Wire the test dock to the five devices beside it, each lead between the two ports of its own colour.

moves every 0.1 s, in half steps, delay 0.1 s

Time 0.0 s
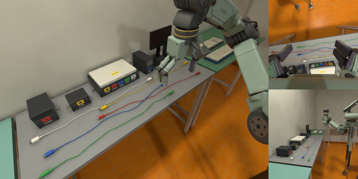C542 R535576349500600500411500455120e604557390

hold
B502502501
B508508505
B516517511
B523526517
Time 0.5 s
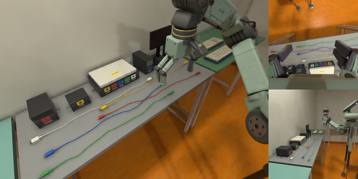C542 R532576349500600500411500454120e602557390

B529533521
B534537523
B537540525
B537540526
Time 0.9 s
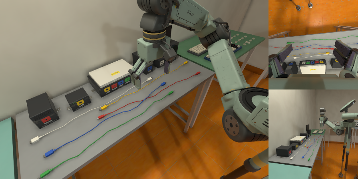C542 R508576347500600500414500449120e578557392

B535539525
B532535523
B528531520
B522524516
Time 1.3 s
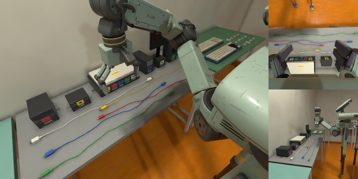C542 R482576343500600500418500443120e548557393

B515516511
B507508505
hold
hold
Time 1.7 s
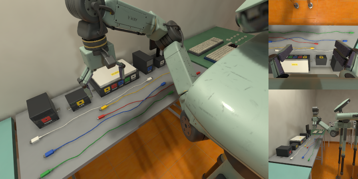C542 R472576342500600500420500441120e533556393

hold
hold
hold
hold
hold
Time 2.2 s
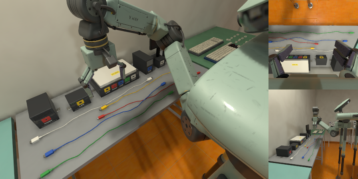C542 R472576341500600500420500441120e534557393

R500502497
R501502492496502501500
R502504486490506500500e508502504
R505506479484508499500e514502505
R506510471482510499500e518502504
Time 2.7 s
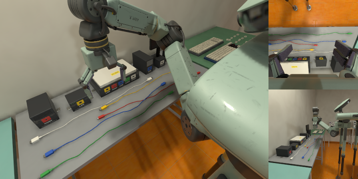C542 R473577339500600496418497443120e534557393

R509510464477514499500e519504506
R508508457473518497500e522504506
R511504450466520495500e526506508
R512500445463524493500e529508509
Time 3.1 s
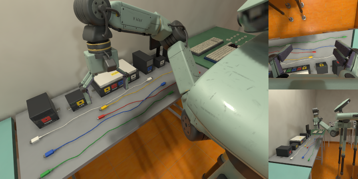C542 R475579330500597476411489455120e539557395

R513494439459530491500e534508510
R512486435453534487500e536508509
R511478433449536485500e540510508
R507468431445542478500e544512510
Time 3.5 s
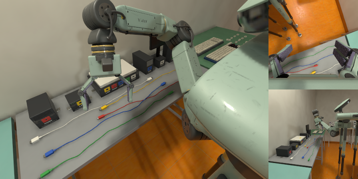C542 R477576317499585447403487481120e547559396

R502456434441546473500e546512509
R497444441436550470500e552512507
R488434449431554463500e556514506
R477426465429556457500e557514503
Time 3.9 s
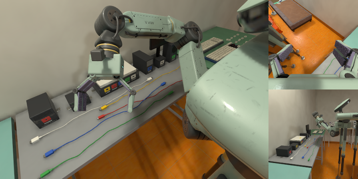C542 R477567305492561421401503513120e554560397

R464418481425560451500e558516502
R454416504421562446500e562516500
R444422528418564441500e565516497
R434434555413564437500e568518495
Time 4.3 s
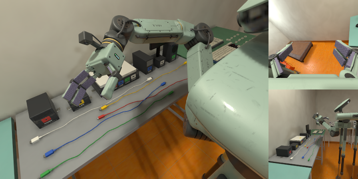C542 R467549304464516408428558538120e569562397

R428448584407566434500e567518491
R427470610406566432500e568518488
R433498630404566429500e567516483
R445530649398568428500e569518480
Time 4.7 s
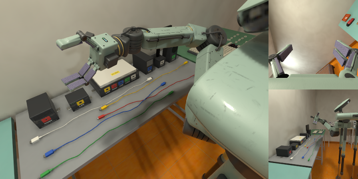C542 R453542325426489434481598506120e582565394

R460564660397570429500
R481600665397570429500
R508626657399570432500e565514470
R534642643401572436500
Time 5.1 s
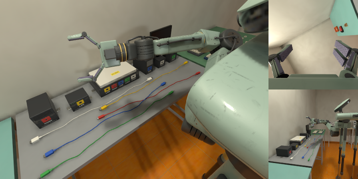C542 R448557353403499477512583445120e593567390

R557648627408574441500e552516472
R575644614414576446500e546514474
R588628601423576455500e534514478
R595608590430576462500e525512484
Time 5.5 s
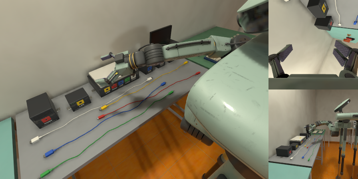C542 R462589381411540520488523403120e606573384

R601594588432582468500e517512490
R600576583432586475500e509510496
R598560580433590482500e506510501
R588544570437588489500e499508506
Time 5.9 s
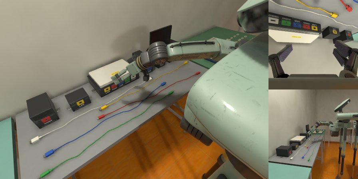C542 R483606398439569539435484425120e610577382

R581534560443586492500e494508509
R579528551446584494500e494510509
R574522540452578495500e496510508
R572520532456576494500e493508507
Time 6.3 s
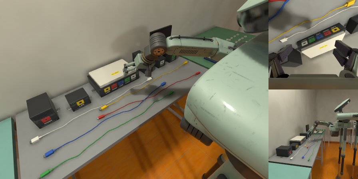C542 R498611408461584537408469475120e609579383

R569518524461572491500e491506509
R565514517466568490500e491506509
R558510512471562491500e493506507
R555508507473558490500e495504506
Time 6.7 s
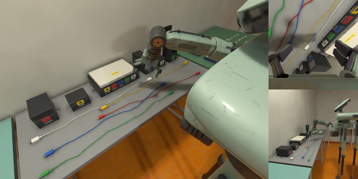C542 R512615412482595527408474530120e609581385

R552506504477552489500e495506506
R546504502480546490500e495508506
R540502501483540490500e495508506
R533502498486534491500e498506504
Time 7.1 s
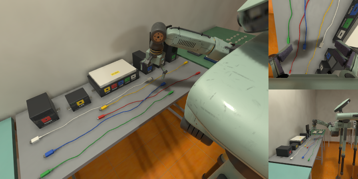C542 R522616413496599515424487564120e608583386

R530500498489528491500e495502504
R525500497491524491500e497502502
R519500499493518493500e497500502
R512500499494512495500e495500504
